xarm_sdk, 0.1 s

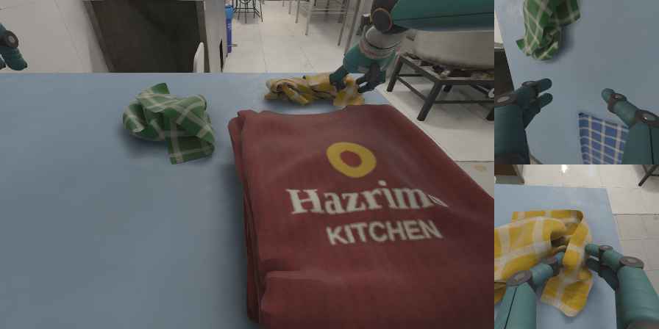R 748 -247 830, 64 -14 -75, -5 -99 14, 24, tips 0 -22 145, 12 19 147, -12 20 147. L 416 254 959, 47 -1 -88, -88 1 -47, 69, tips 0 44 146, 12 -42 147, -12 -42 146. Base. Head 0 40. Camera 193 0 1055, 76 0 -64, 0 -100 0
right.set_servo_cartesian([748.4, -247.5, 829.9, 169.2, -39.9, 4.3])
right.set_gripper_position(162)
right.move_thumb(0.0, -21.5, 145.3)
right.move_index(11.5, 19.2, 146.6)
right.move_middle(-11.5, 20.0, 146.9)
left.set_servo_cartesian([415.7, 253.6, 959.4, -151.9, 0.0, -90.7])
left.set_gripper_position(468)
left.move_thumb(0.0, 44.3, 145.6)
left.move_index(11.5, -42.3, 146.6)
left.move_middle(-11.5, -42.3, 146.3)
base.move(0.0, 0.0, 0.0)
head.move(-0.1, 40.1)

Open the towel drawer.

right.set_servo_cartesian([748.3, -247.5, 829.8, 169.2, -39.9, 4.3])
right.set_gripper_position(101)
right.move_thumb(0.0, -17.0, 145.3)
right.move_index(11.5, 14.2, 146.7)
right.move_middle(-11.5, 13.9, 146.9)
left.set_gripper_position(469)
left.move_thumb(0.0, 43.7, 145.5)
left.move_middle(-11.5, -42.6, 146.3)
base.move(0.0, 0.2, 0.0)
